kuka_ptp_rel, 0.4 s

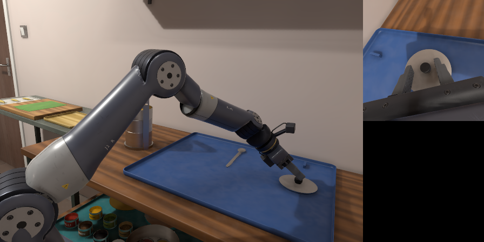R joints 26 54 58 -50 34 67, 664 -403 53, 38 -66 -64, -86 -50 0, 44. Torso joints 376. Base. Camera -133 -445 401, 83 49 -28, 52 -85 5

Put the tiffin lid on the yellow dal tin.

PTP_REL {A1 0.45, A2 2.50, A3 -1.13, A4 -1.40, A5 -1.20, A6 1.47}
